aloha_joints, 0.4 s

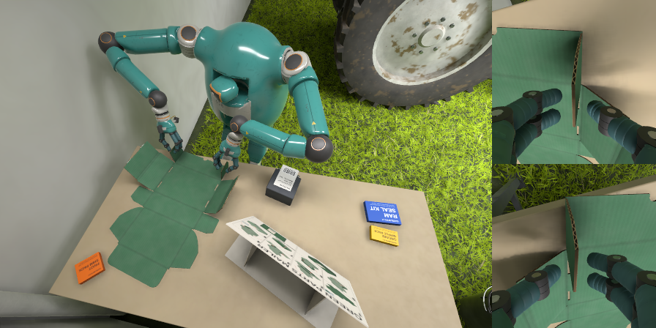R joints 76 78 -92 136 52 -50 -7, 364 -196 78, 31 24 -92, -12 97 21, 26, tips 0 -22 145, 12 21 147, -12 21 147. L joints 70 51 -79 134 45 -78 13, 351 73 78, 34 -19 -92, 1 98 -20, 25, tips 0 22 146, 12 -20 147, -12 -21 147. Torso joints 483. Base. Camera 787 402 898, -50 -25 -83, -44 90 0
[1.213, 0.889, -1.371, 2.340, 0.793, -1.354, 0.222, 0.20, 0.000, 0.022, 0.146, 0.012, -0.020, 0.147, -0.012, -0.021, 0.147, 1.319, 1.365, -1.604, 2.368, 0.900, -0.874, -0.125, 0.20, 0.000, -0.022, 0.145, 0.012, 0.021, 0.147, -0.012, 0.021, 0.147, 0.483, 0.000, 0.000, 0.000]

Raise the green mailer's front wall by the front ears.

[1.267, 0.755, -1.416, 2.292, 0.783, -1.546, 0.294, 0.04, 0.000, 0.012, 0.146, 0.012, -0.010, 0.147, -0.012, -0.009, 0.147, 1.323, 1.249, -1.597, 2.404, 0.771, -1.120, 0.041, 0.06, 0.000, -0.013, 0.145, 0.012, 0.012, 0.146, -0.012, 0.012, 0.146, 0.483, 0.000, 0.000, 0.000]
